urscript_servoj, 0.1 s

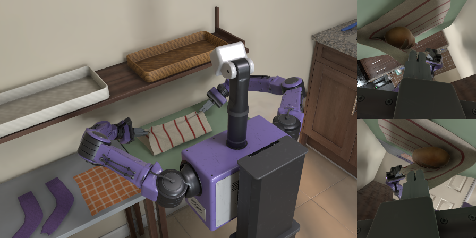R joints 92 57 71 75 5 -78 66, 573 -222 87, 3 89 -46, -78 -27 -56, 1. L joints 112 33 38 78 35 -62 48, 588 90 90, 1 -89 -46, 78 -28 56, 2. Torso joints 619. Base. Camera -652 604 1135, 70 -40 -59, -53 -85 -6
servoj([1.6144, 0.9981, 1.2388, 1.3173, 0.0819, -1.3636, 1.1577]) # right
rq_move(251) # right
servoj([1.9559, 0.5712, 0.6681, 1.3552, 0.6077, -1.0890, 0.8299]) # left
rq_move(250) # left
set_torso([0.619])
set_base([0.000, 0.000, 0.0000])

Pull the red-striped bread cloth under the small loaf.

servoj([1.6293, 0.9166, 1.1377, 1.2238, 0.1462, -1.3725, 1.4922]) # right
rq_move(247) # right
servoj([1.9103, 0.4780, 0.6023, 1.2519, 0.6981, -1.1343, 1.1947]) # left
rq_move(245) # left
